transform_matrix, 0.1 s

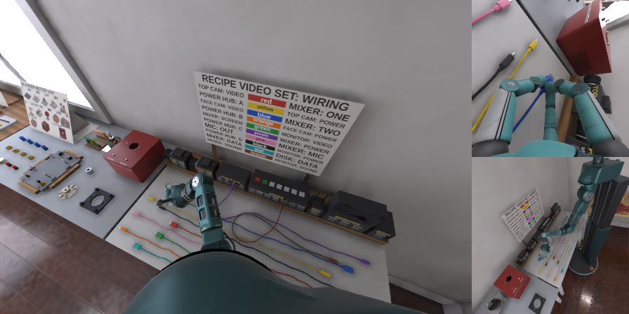R 585 146 70, 68 52 -52, 73 -53 43, 8, tips 0 -17 152, -1 -1 144, -16 9 151. Base. Head -18 50. Camera 104 -23 794, 61 -20 -76, -30 -95 0
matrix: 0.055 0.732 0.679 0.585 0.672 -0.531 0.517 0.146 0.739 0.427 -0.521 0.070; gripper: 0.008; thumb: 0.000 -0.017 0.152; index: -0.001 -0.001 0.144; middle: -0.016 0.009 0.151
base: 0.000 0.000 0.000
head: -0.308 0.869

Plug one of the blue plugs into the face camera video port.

matrix: 0.151 0.635 0.757 0.585 0.651 -0.641 0.407 0.137 0.744 0.431 -0.511 0.088; gripper: 0.000; thumb: 0.000 -0.002 0.144; index: -0.005 -0.003 0.142; middle: 0.002 -0.004 0.139
